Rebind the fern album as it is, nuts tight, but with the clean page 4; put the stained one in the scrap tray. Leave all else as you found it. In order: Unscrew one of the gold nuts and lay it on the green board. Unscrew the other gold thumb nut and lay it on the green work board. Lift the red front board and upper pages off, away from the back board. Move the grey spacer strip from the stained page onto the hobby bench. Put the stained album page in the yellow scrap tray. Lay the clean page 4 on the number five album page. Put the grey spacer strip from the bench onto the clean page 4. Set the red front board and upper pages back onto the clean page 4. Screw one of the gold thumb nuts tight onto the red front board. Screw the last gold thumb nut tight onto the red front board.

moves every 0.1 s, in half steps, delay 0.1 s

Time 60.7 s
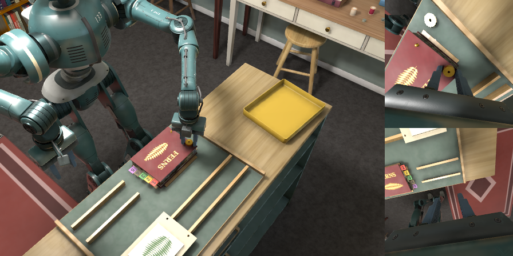C550 R411710385500600501436500424042e344647417 L497757447500600500598500479033e491689520

L500500500500588500500
L500500500500606500500
L501502501500608500500
L501500501500608500500e500502503
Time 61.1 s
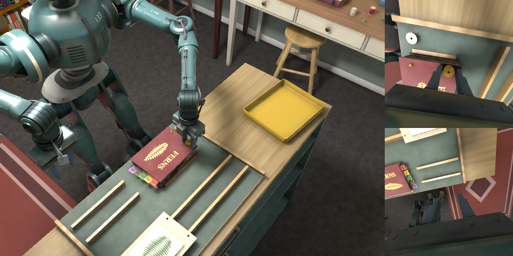C550 R411710384500600501436500424042e344647417 L497757447500600500565500424033e491689520

L500500500500610500500
L499498499500610500500
L500500500500608500500e501500501
L501500501500608500500
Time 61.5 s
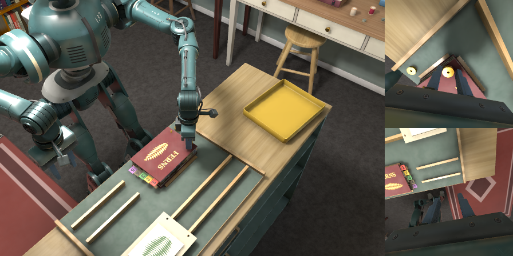C550 R411710384500600501436500424042e344647417 L497757447500600500487500401033e491690520

L500500500500608500500
L499502501500608500500e503500500
L500500500500610500500
L500498500500610500500
